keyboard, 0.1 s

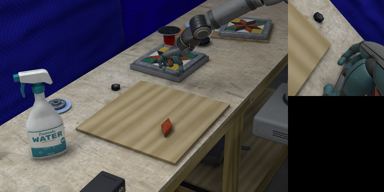R 64 740 1482, -2 100 -1, -82 -1 57, 26, tips 13 13 90, 13 66 92, 5 36 62. Base. Camera 802, -2 49 87, 100 4 0

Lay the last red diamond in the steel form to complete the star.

> a3 s22
